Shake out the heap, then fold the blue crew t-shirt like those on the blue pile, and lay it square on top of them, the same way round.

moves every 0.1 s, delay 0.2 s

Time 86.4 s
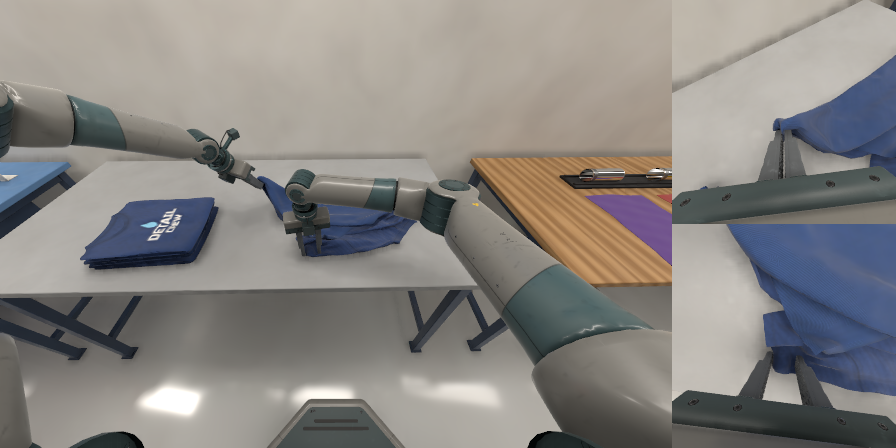C546 R479651367501600501598499521038e559577338 L430622421524582552591500458004e383522319 E500545

hold
R501502498500500501497
hold
R500502498500500501497
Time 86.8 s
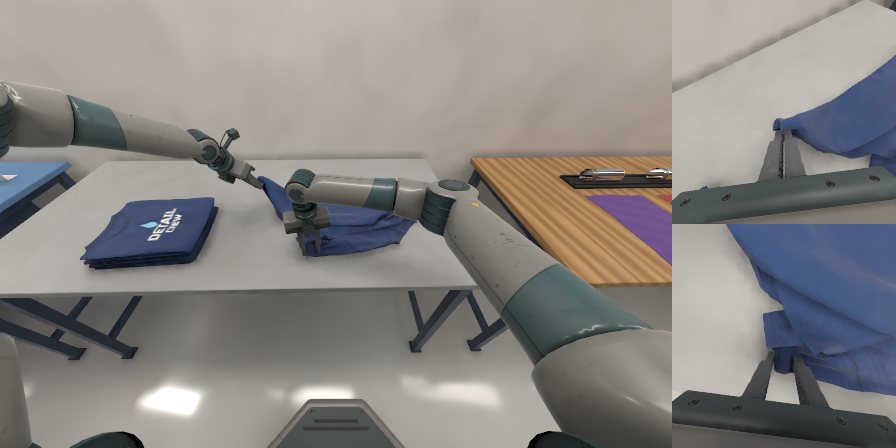C546 R479651367501600500598499521033e559577338 L430622421524582552591500458004e383522319 E500545

hold
R500502499500500501497
hold
R500501498499500500497
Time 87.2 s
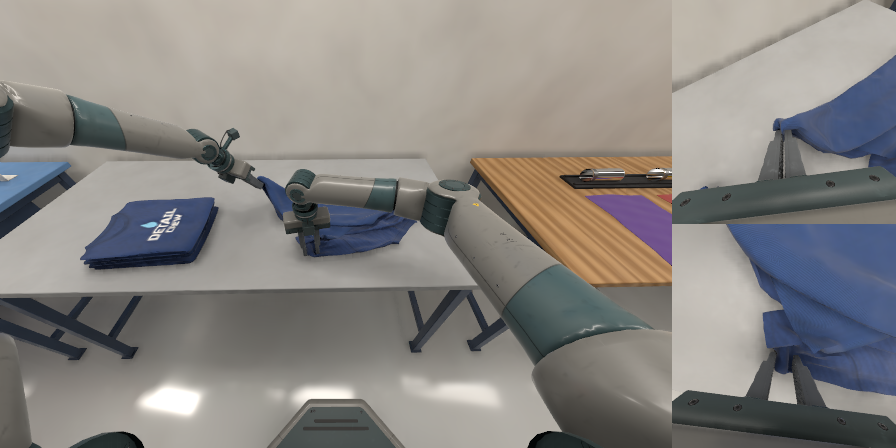C546 R479651367500600501598499521027e559577338 L430622421524582552591500458004e383522319 E500545

hold
R500502498499500500497
hold
R501502498500500501497
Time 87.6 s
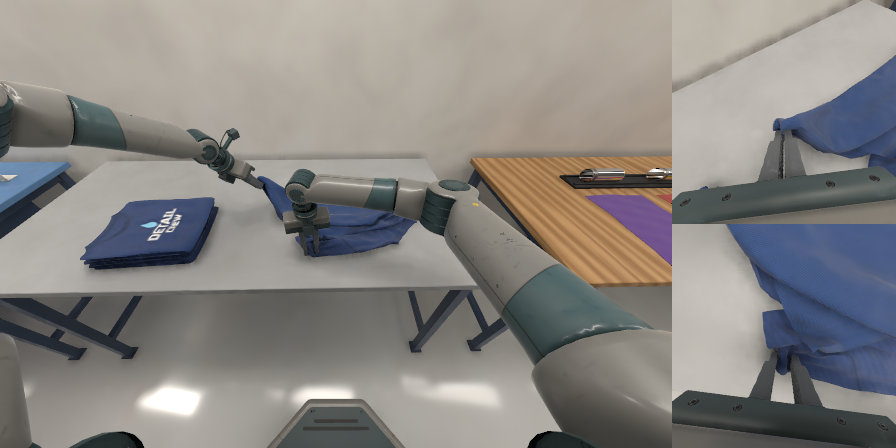C546 R479651367501600500598499521022e559577338 L430622421524582552591500458004e383522319 E500545

hold
R501501499500500501497
hold
R500502499500500500497
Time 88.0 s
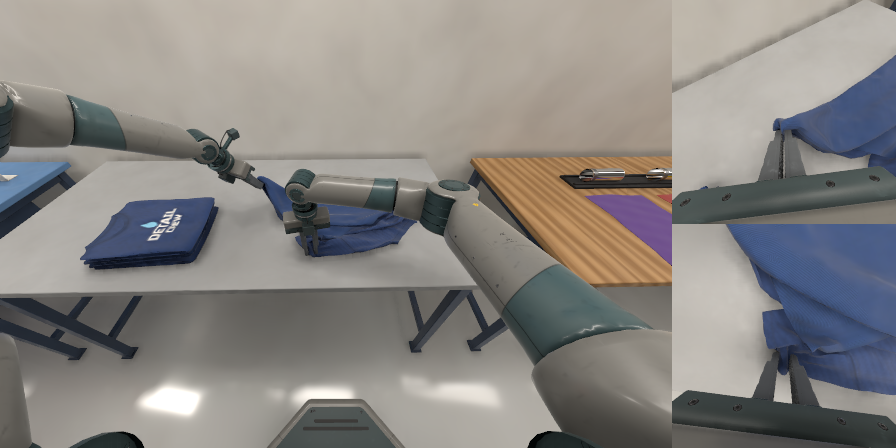C546 R479651367500600500598499521017e559577338 L430622421524582552591500458004e383522319 E500545

hold
R500502498500500500497
hold
R501502498499499501497
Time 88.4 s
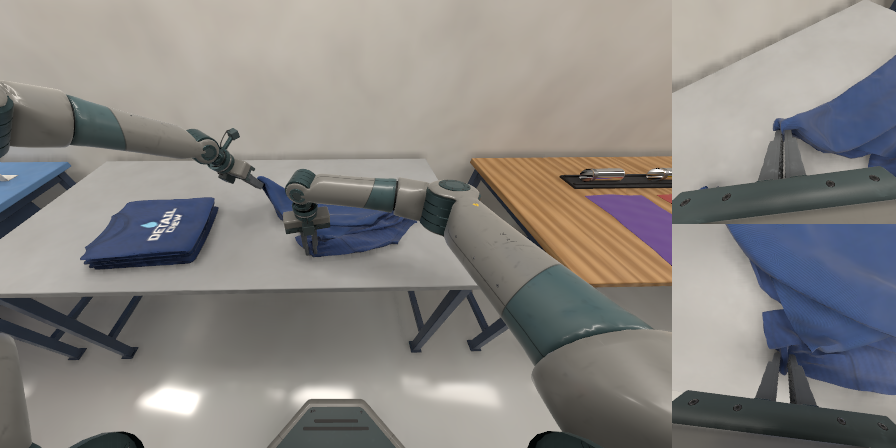C546 R479651367501600501598499521013e559577338 L430622421524582552591500458004e383522319 E500545

hold
hold
R501502499500500500500
hold
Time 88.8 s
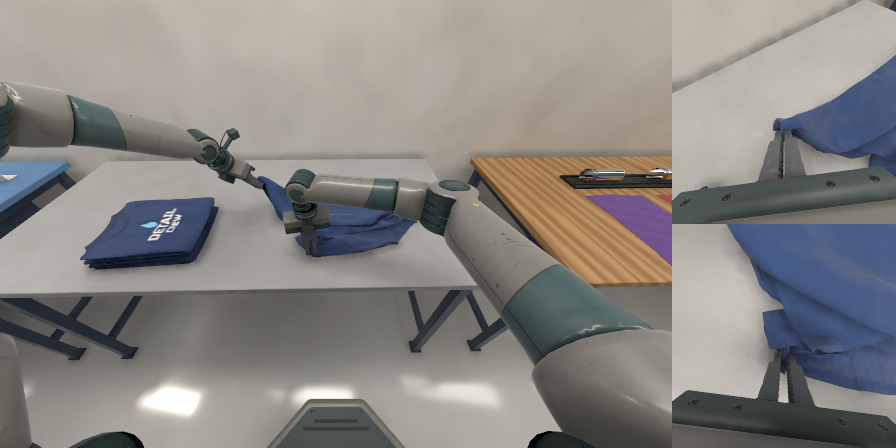C546 R479651367500600500598500522012e559577338 L430622421524582552591500458004e383522319 E500545

hold
hold
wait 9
R501501499500500500494
R501501499500500500494
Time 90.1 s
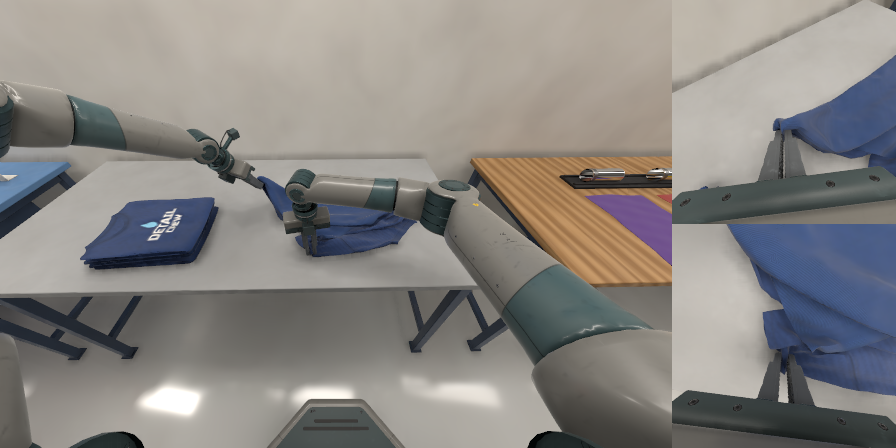C546 R479651367500600500598499521012e559577338 L430622421524582552591500458004e383522319 E500545

hold
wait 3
R508492499500497500500 L502494497501500500500
R516482500501494500500 L503488495502501500500
R527466502503491499500 L505479492
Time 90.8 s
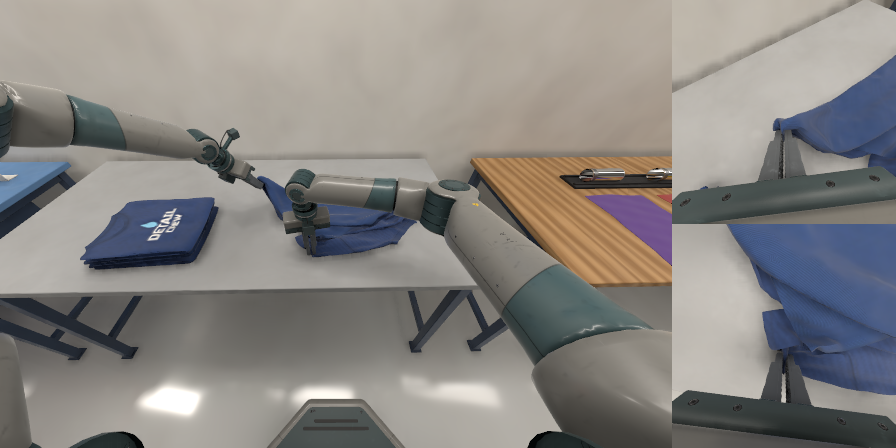C546 R479651367501600501598499521007e559577338 L430622421524582552591500458004e383522318 E500545

R534454503504488499500 L507472490503501499500e498483492
R538446505505486498500 L508467489503501499500e497481490
R540444506504484498500 L509464489503502499500e497481489
R541444507504484497500 L508464490503502499500
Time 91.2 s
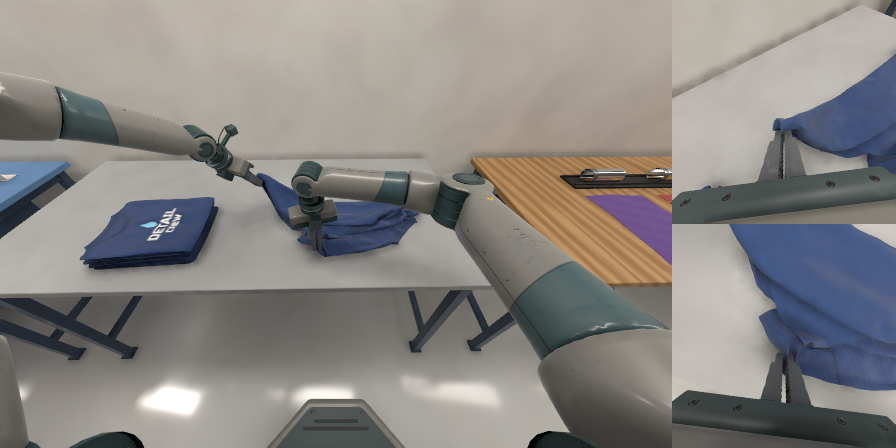C546 R487641367501600504595498531007e569569339 L431616418525580554591500457004e383516315 E500545

R541444507504484497500 L509463492503502498500
R541443507505485497500 L509461494503502498500
R540443507505485497500e533463494 L510459496503502498500e493496493
R540443508505486496500e531462493 L510457497504502498500e495489490
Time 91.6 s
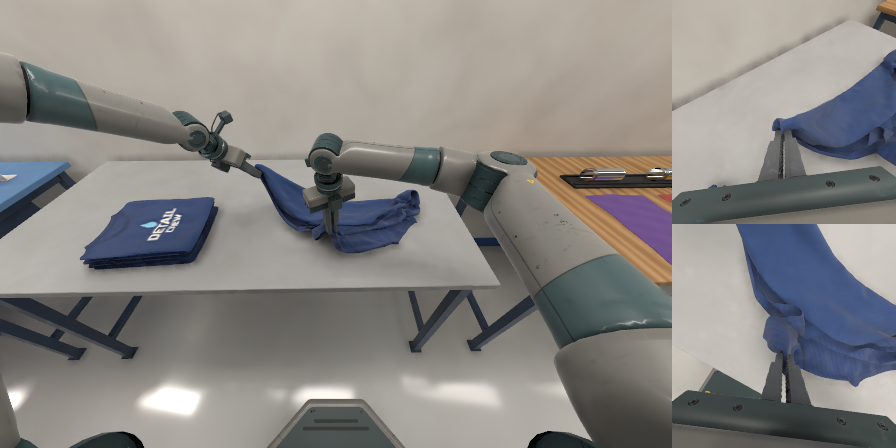C546 R500623370503600509588493547007e581558339 L433605416527578556590500456004e381509311 E500545

R540443510506487495500e528462492 L511457498505502498500e496489490
R541444511506488495500e527465490 L511455500507502497500e496488490
R542445513507489495500e526467489 L511454501507502496500e494492490
R542445514507490494500 L511452501507503496500
